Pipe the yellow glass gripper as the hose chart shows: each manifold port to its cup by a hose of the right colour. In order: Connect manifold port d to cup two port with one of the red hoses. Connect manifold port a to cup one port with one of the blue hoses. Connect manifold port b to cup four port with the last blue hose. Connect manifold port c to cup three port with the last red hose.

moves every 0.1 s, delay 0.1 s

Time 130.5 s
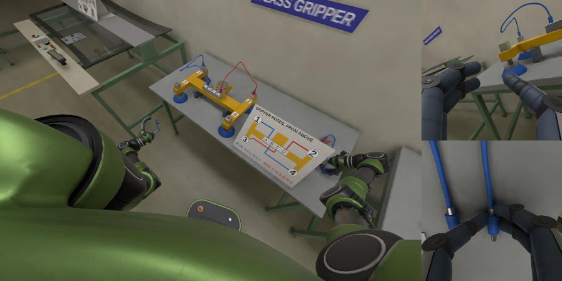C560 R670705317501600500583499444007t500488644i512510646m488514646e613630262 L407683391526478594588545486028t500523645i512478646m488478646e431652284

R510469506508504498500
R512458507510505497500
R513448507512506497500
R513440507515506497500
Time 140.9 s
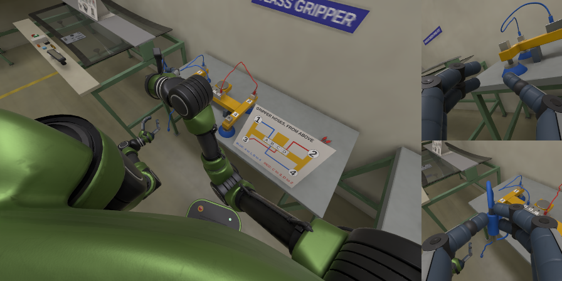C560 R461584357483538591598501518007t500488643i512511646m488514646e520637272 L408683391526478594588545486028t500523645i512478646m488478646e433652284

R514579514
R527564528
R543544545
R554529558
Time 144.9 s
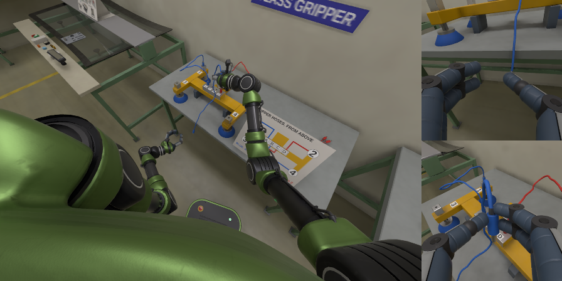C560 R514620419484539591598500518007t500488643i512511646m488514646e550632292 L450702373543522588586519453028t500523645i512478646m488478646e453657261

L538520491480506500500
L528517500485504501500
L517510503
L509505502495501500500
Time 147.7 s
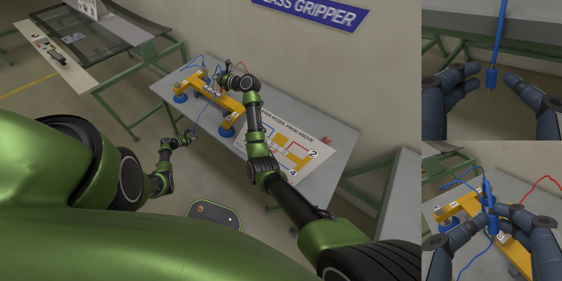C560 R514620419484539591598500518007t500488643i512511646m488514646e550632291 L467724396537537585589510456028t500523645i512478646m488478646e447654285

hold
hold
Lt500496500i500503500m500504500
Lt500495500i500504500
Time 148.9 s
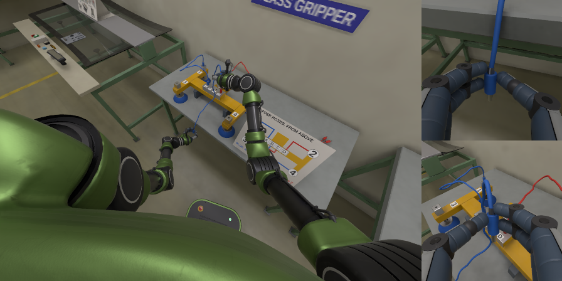C560 R514620419484539591598500518007t500488643i512511646m488514646e550632291 L468724398537538585589510456013t500516646i512487647m488484647e447653288

Lt500485494i500507497m500511496
Lt500475488i500515493m500519493
Lt500477488i500517492m500519492
hold
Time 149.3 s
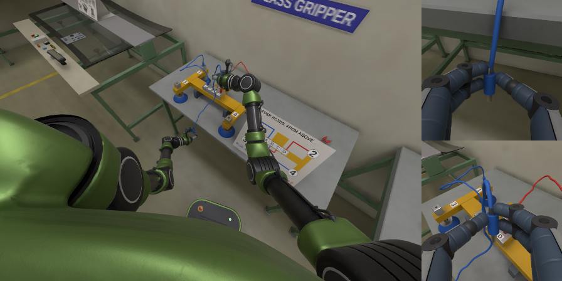C560 R514620419484539591598500518007t500488643i512511646m488514646e550632291 L468724398537538585589510456008t500511644i512487646m488485646e447653288

Lt500479489i500518492m500520492
Lt500478488
Li500519492m500521491
Lt500477487i500519491
Li500520491
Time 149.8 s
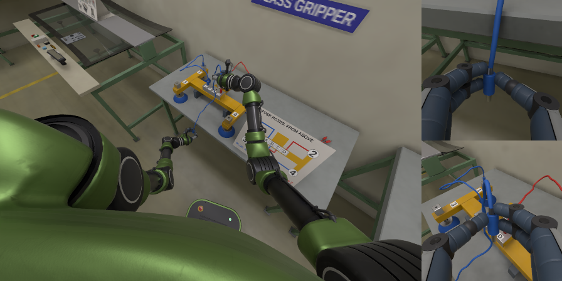C560 R514620419484539591598500518007t500488643i512511646m488514646e550632291 L468724398537538585589510456008t500511644i512487646m488485646e447653288

Lt500476486m500522490
Li500521490m500523490
Lt500475486
hold
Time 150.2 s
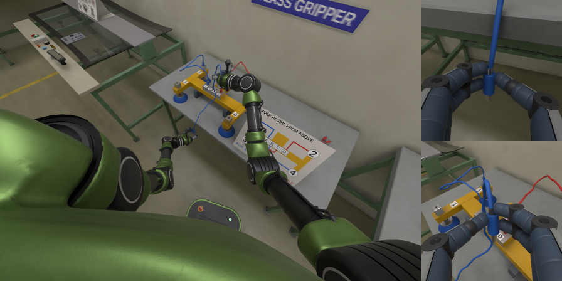C560 R514620419484539591598500518007t500488643i512511646m488514646e550632291 L468724398537538585589510456007t500510644i512487646m488485646e447653288

Lt500474485i500522489m500524489
hold
Lt500474484i500523489m500525488
Lt500473484
Li500524488m500526488
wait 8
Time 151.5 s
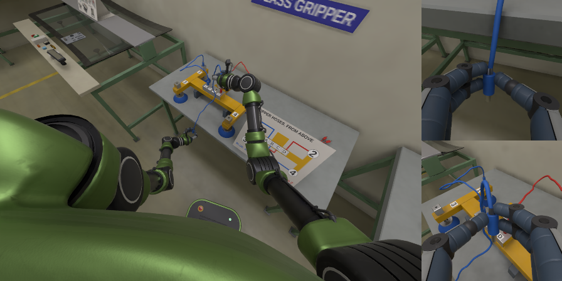C560 R514620419484539591598500518007t500488643i512511646m488514646e550632291 L468724398537538585589510456007t500510644i512487646m488485646e447653288

hold
hold
R499499496 L493494492
R497500493 L485488485
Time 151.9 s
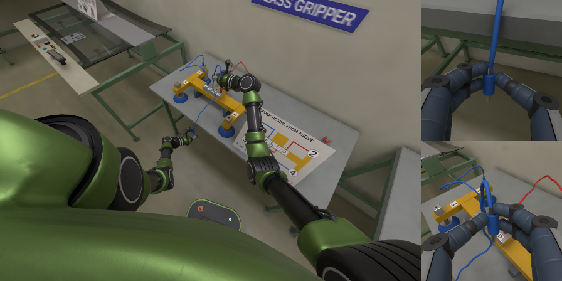C560 R514620418484539591598500518007t500488643i512511646m488514646e550632291 L468724397537538585589510456007t500510644i512487646m488485646e447653287

R494502488 L475478477500499500500
R491503483502499500500 L468469475501498500500
R487506476504498501500 L463455483503496500500
R484509471507497502500 L462443497505494501500
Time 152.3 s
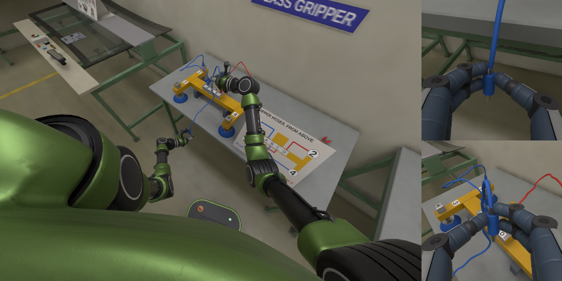C560 R512621414483538591598499518007t500488643i512511646m488514646e549635288 L459716391536537586590510458007t500510644i512487646m488485646e448656277

R482510469509496502500 L468434519507492500500
R482511468511495502500 L477431538508490500500
R482511468512495502500 L486430552509489499500
R482511469513495503500 L492430559510488498500
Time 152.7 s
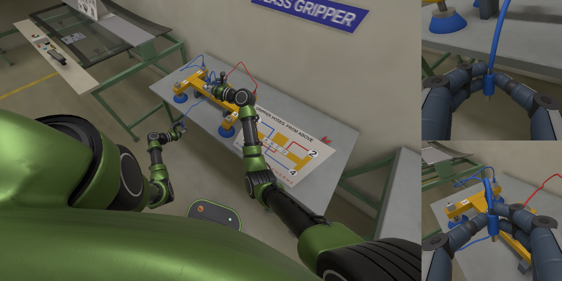C560 R506625405478528594597499523007t500488643i512511646m488514646e549642278 L450696400528531591593513467007t500510644i512487646m488485646e447656276

R482510469514495503500 L494428560512488497500
R481510468514496503500 L495426557513487497500
R481511466514497503500 L493422550514487496500
R480512465514498503500 L492419543514487495500
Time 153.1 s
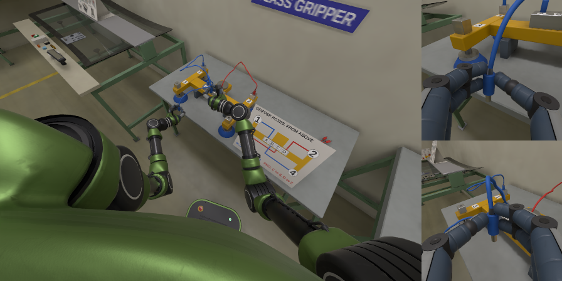C560 R500628396473514595596499527007t500488643i512511646m488514646e549648267 L447674418516519597597514481007t500510644i512487646m488485646e446654284

R480512464513498503500 L489418534514489494500
R480511465512499503500 L487420528513490493500
R482510468510500502500 L485426523511492494500
R484509472508500502500 L486435519509494495500
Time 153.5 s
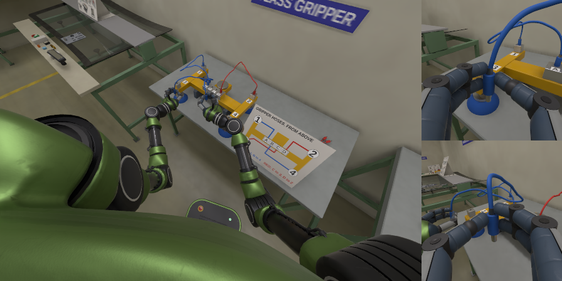C560 R493631386472501596596498528007t500488643i512511646m488514646e549652257 L443649429505505600599509494007t500510644i512487646m488485647e445652291

R487507477 L488447515507496496500
R490505482504500501500 L490459512505497497500
L494473507
R497501493
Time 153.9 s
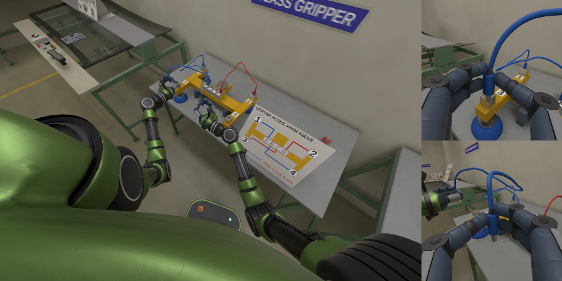C560 R490633380472496596596498528007t500488643i512511646m488514646e550654251 L439635434502499600600506498007t500510644i512487646m488485647e443650296

hold
hold
hold
hold
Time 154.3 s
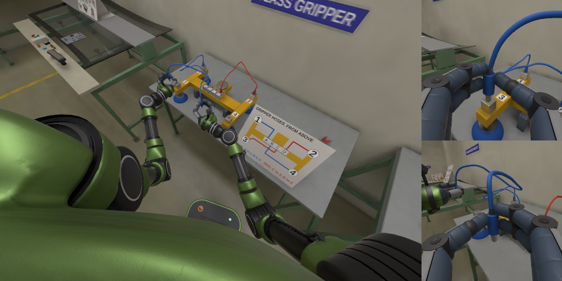C560 R489633379472495596596498528007t500488643i512511646m488514646e550654251 L439634434501498600600505499007t500510644i512487646m488485647e443650296

hold
B500501499
B500504491
L500499499 B501511477
R500499499 B502519460
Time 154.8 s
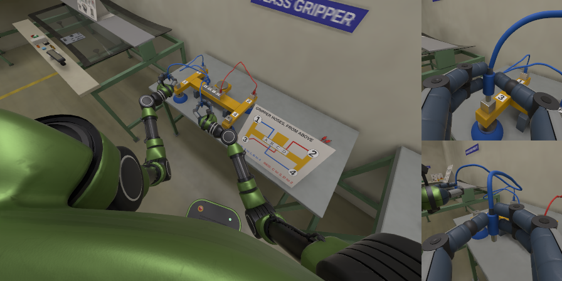C560 R489633380472495596596498528007t500488643i512511646m488514646e549654251 L439634434501498600600505499007t500510644i512487646m488485647e443650297

B504527446
B504532436
B505534430
B505534428
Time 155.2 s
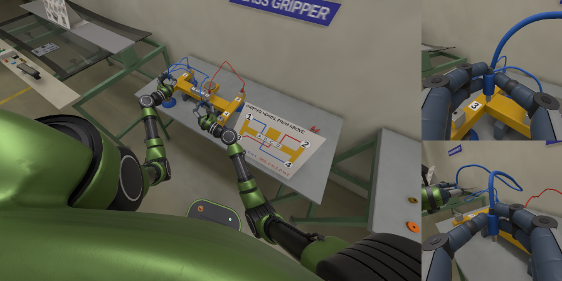C560 R489634380472495596596498528007t500488643i512511646m488514646e548654250 L439634434501498600600505499007t500510644i512487646m488485647e443650299

B505533431
B504529440
B503523452
B502515467
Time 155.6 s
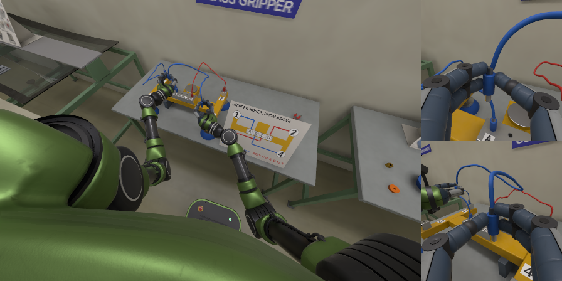C560 R490634379472495596596498528007t500488643i512511646m488514646e550654250 L439634434501498600600505499007t500510644i512487646m488485647e444650297

B501508483
hold
hold
hold
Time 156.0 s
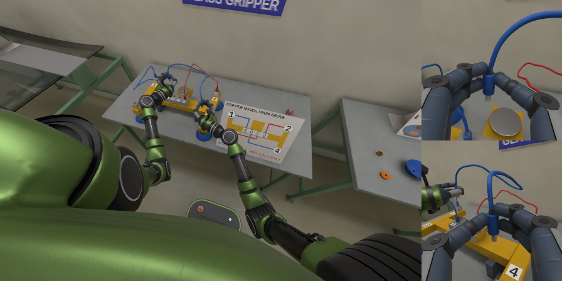C560 R490633379472495596596498528007t500488643i512511646m488514646e550654250 L439634434501498600600505499007t500510644i512487646m488485647e444650296

hold
hold
R501508496 L500508496
R502518492500499499500 L501518492501501500500
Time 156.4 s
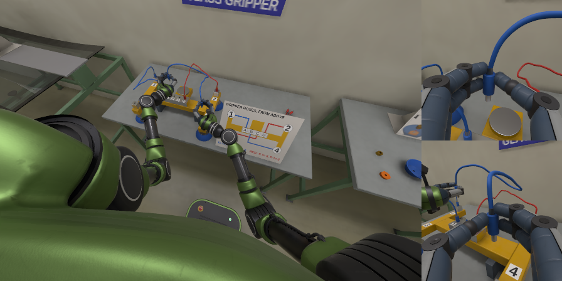C560 R489634379472495596596498528007t500488643i512511646m488514646e550654251 L439634434501498600600505499007t500510644i512487646m488485647e443650296

R503534492 L502533492
R502545495 L501545494
R501552500 L501551498500500499500
R500552502 L500551501
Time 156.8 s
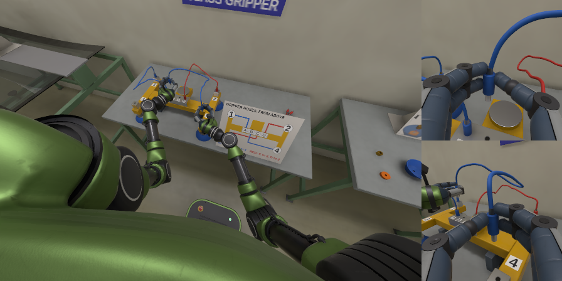C560 R489646378471495596596497529007t500488643i512511646m488514646e550654248 L439646433502497600600505498007t500510644i512487646m488485647e444651294

R500544503499501500500 L500543503
R501533502 L500532502
R501520501 L501519501
L501509499
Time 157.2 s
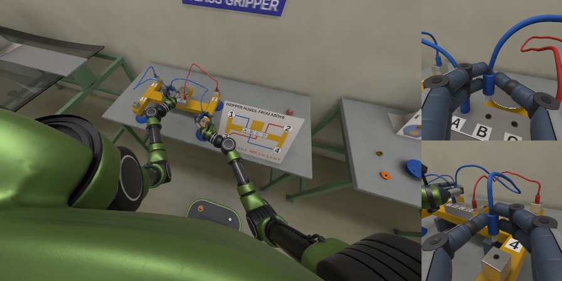C560 R490657379472496596596497528007t500488643i512511646m488514646e550654248 L439657433502498600600505498007t500510644i512487646m488485647e444651294

hold
hold
hold
hold
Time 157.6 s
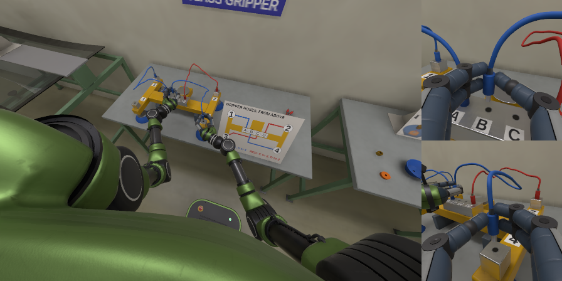C560 R489659379472496596596497528007t500488643i512511646m488514646e550654249 L439659433502498600600505498007t500510644i512487646m488485647e443651295

hold
hold
L502498499
hold
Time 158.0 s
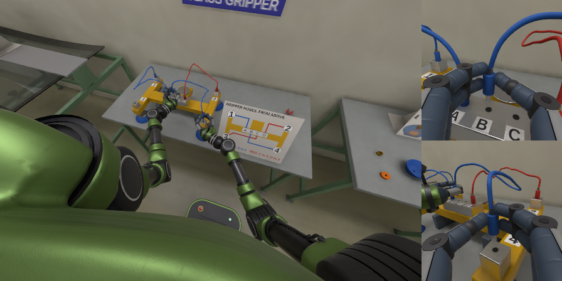C560 R489659379472496596596497528007t500488643i512511646m488514646e550654249 L439659433502498600600505498007t500510644i512487646m488485647e443651295

hold
hold
hold
R501503499500500501500 L501502499
R501507499499499501500 L501506498500499501500
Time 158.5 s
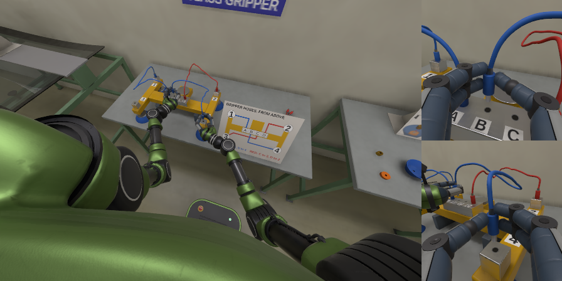C560 R489659379472496596596497528007t500488643i512511646m488514646e550654249 L439659434502498600600505498007t500510644i512487646m488485647e444651295

R501509499 L501508498
R501509499499500501500 L501509498
R501508499 L501508499
R501507499 L501507499501500500500
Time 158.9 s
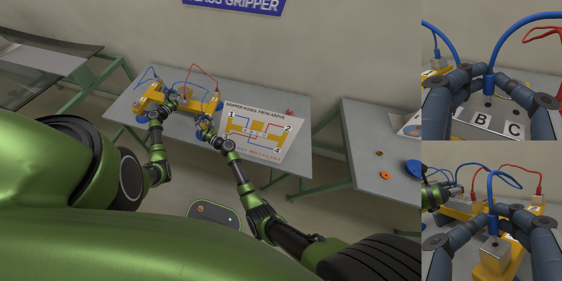C560 R490662379472497596596498528007t500488643i512511646m488514646e550654249 L439662433501498600600505499007t500510644i512487646m488485647e444651295

R501508499 L501507499
R500507499 L501506499
L501504499
R500503498
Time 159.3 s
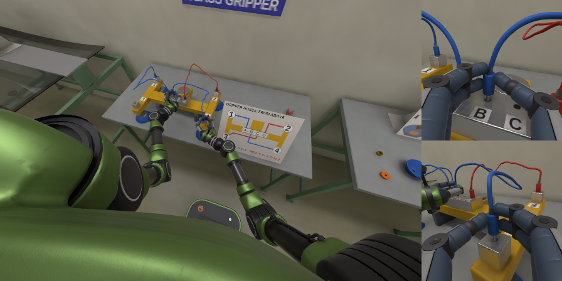C560 R490664380472497596596499528007t500488643i512511646m488514646e550654250 L439664434501497600600505499007t500510644i512487646m488484647e443650295

hold
hold
hold
hold
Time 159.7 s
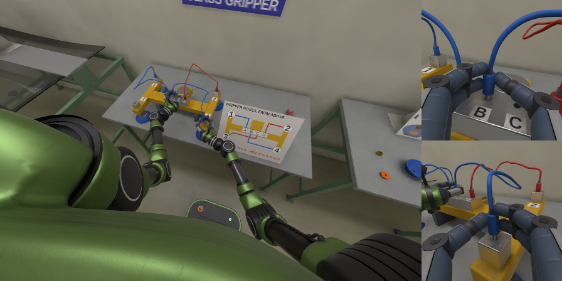C560 R489664380472497596596498528007t500488643i512511646m488514646e550654250 L439665434501497600600505499007t500510644i512487646m488484647e443650296

R501504499500500501500 L500504499500500499500
R501508499501500502500 L500507498501500498500
R501511499 L500511498
R501514499 L501513499
R501514499 L501515499
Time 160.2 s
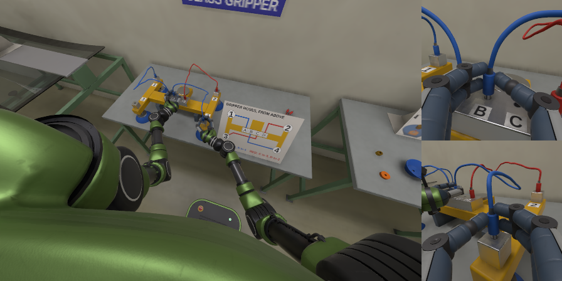C560 R490666380472495596596499528007t500488643i512511646m488514646e550654251 L439666434501496600600504499007t500510644i512487646m488484647e443650297

R501516499 L501516499
R500518499 L501518499
R500520500 L501520499
hold
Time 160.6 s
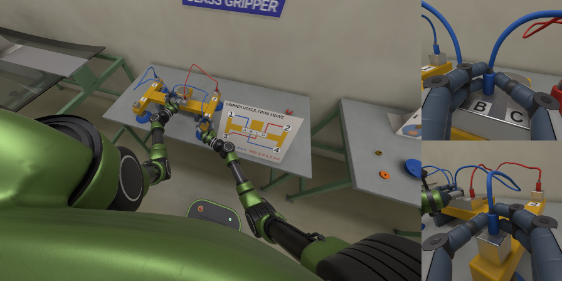C560 R489668381472494596596500528007t500488643i512511646m488514646e549654254 L439668435501494600600504499007t500510644i512487646m488484647e443650300

hold
hold
hold
R500511499499500500500 L501510499499500500500
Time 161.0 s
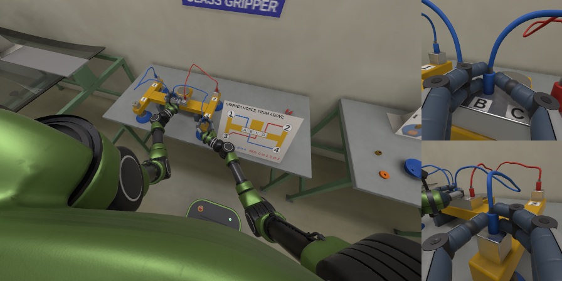C560 R489668382472493596596499528007t500488643i512511646m488514646e549654254 L439668436501494600600504499007t500510644i512487646m488484647e442649300

R500506499500500500500t500527484i500477488 L501506499500500500500i500523488m500526488
R500503499t500520490i500484492m500482492 L501502499t500481490i500517492m500519492
R501500498t500504498i500497498m500495498 L501499498t500497498i500505498m500507497
R502500492t500493502i500507500m500504500 L501499496t500508502i500496500m500498500
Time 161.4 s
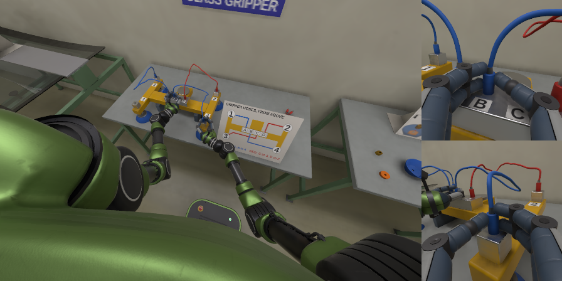C560 R489667380472492596596499528007t500488643i512511646m488514646e549654252 L439667434501493600600505499008t500510644i512486646m488484647e443650298

R505500484t500491502i500508500m500505500 L501498493t500510502i500494500m500497500
R510501473500499501500t500491502i500508500 L501497487t500511502i500494500m500497500
R516499462500499501500i500507500m500504500 L501494481i500494500m500497500
R524499451499498502500t500496500m500504500 L500489476m500496499
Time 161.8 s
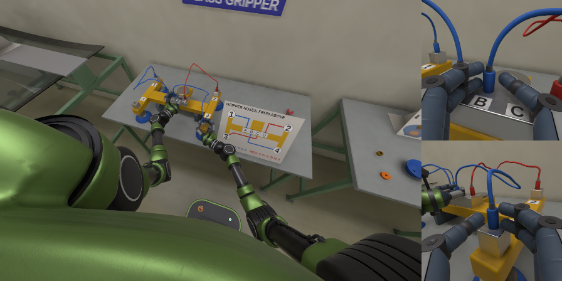C560 R491668374472493596596500528022t500480645i512519646m488519646e552655244 L440667431501494600600504499022t500520646i512481646m488481647e444651293

R532499443498498503500 L499485473m500497500
R543499438496497504500 L498478472i500499500
R553499436496496504500 L498472471
R563498439499496500500 L497468472
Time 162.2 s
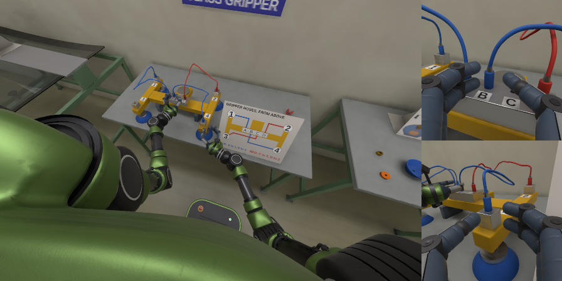C560 R501668358470495595595503531028t500477645i512522646m488522646e558657225 L439663424501494600600504499028t500523646i512478646m488478647e446654285

R569498444505495494500 L497466474
R569498454514495484500 L496468477
R567499463522495474500 L497472481501500500500
R563501472526495467500 L497478484
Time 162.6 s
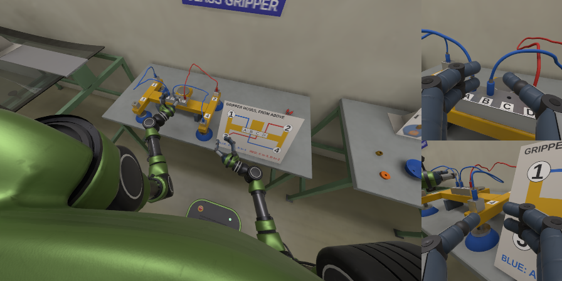C560 R521667342464492593593494536028t500477645i512522646m488522646e556655211 L438653417501494600600504499028t500523646i512478646m488478647e447655279

R561503477527495463500 L497482487
R559505480526494461500 L497486488
R559506482524493459500 L497489489501500500500
R559508482521493457500 L497491490
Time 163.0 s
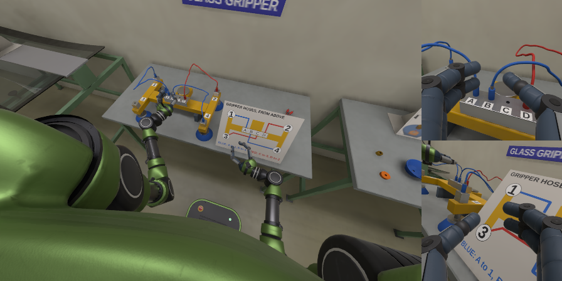C560 R540668334453482587580450533028t500477645i512522646m488522646e551655212 L437648413501494600600504499028t500523646i512478646m488478647e448656275

R560509483518493456500 L497493491501500499500
R562510482515492455500 L497496491
R564511482512492454500 L497497491
R566513481507492453500 L497499491501500500500
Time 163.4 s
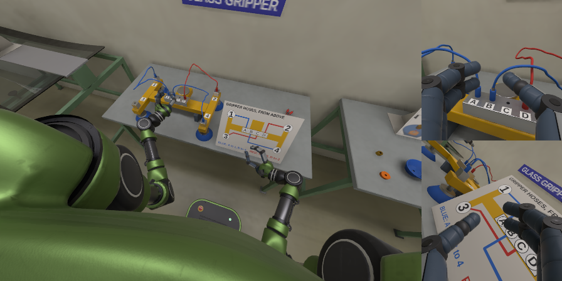C560 R557671329440491580546415524028t500477645i512522646m488522646e550656219 L436646410501493600600504499028t500523646i512478646m488478647e448656274

R568514480504492452500 L497500491
R571514478499492452500 L497502492
R573514476495493452500 L497503492
R576515474490494453500 L497504491
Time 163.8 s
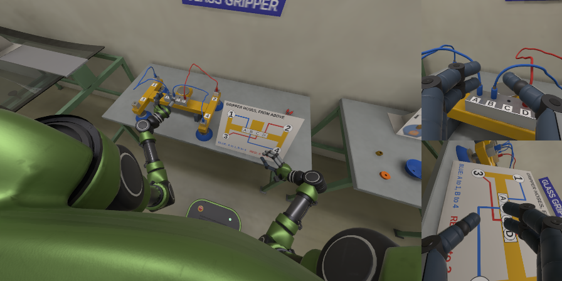C560 R581676322436523573491403523028t500477645i512522646m488522646e553657225 L435646407501492600600504499028t500523646i512478646m488478647e448656272

R578515471485496454500 L497505491
R580515468480498457500 L497506491
R581514465476500460500 L497506491
R581513463473503463500 L497507491
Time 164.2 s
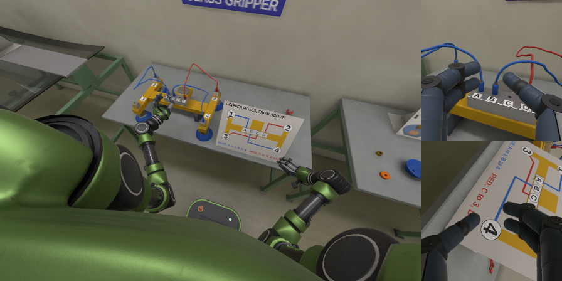C560 R605682313453561564449422537029t500477645i512522646m488522646e558657229 L434648405501492600600504499028t500523646i512478646m488478647e449657270

R581513461470505467500 L497507490
R580511459468508472500 L497506490499500500500
R579510457467510476500 L496505489
R576509455467513481500 L496504489499500501500
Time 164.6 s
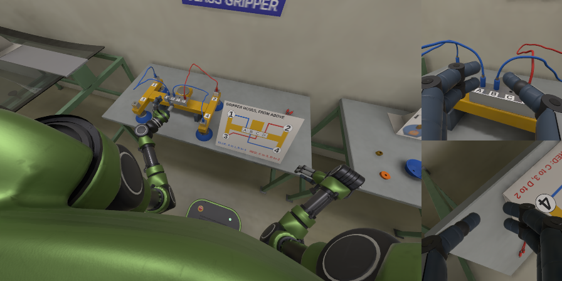C560 R626687302478586545433452558029t500477645i512522646m488522646e565656235 L433650403501493600600504499028t500523646i512478646m488478647e450657268

R572508455468514485500 L496503489
R565506458471514490500 L497501489
R557504462475513493500 L497499489
R547502468480511496500 L498498490
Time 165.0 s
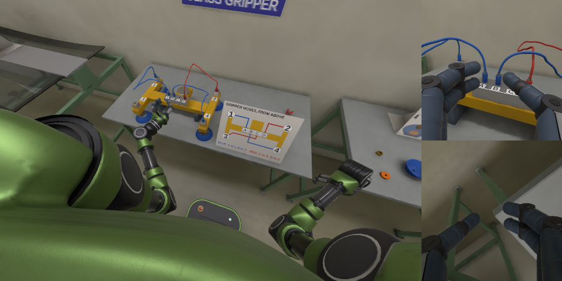C560 R648690288496598517438484577029t500477645i512522646m488522646e575654242 L432651399501493600600505499028t500523646i512478646m488478647e451657266

R537501474485508497500 L498498492
R524500482490505498500
hold
L499499498
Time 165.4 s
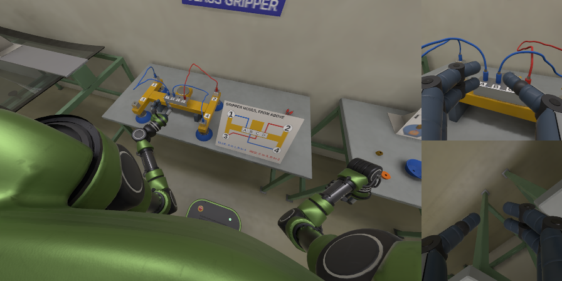C560 R659690280499600502445498583029t500477645i512522646m488522646e581652245 L431651397501493600600505499028t500523646i512478646m488478647e451657264

hold
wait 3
L499500499
R500500500 L498501499
hold
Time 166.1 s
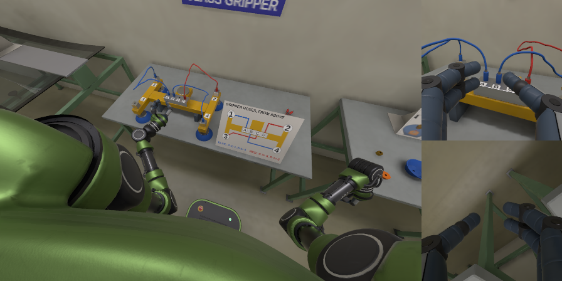C560 R660690279500600500445500584029t500477645i512522646m488522646e581652245 L431651397501493600600505499028t500523646i512478646m488478647e451657264

hold
hold
R499500499
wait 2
R499498499 L499498499
R499494499e501494501 L499494499e500494500
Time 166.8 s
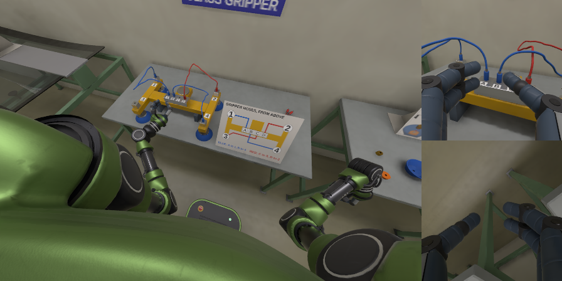C560 R660691279500600500445500584029t500477645i512522646m488522646e581652245 L431651397501493600600505499028t500523646i512478646m488478647e451657264

R499487499e501487501 L499487499e500488500
R500479499e501479501 L499479499e500479500
R500472499e501474501 L500472499e500474500
R500466499e502471501 L500466499e500472500
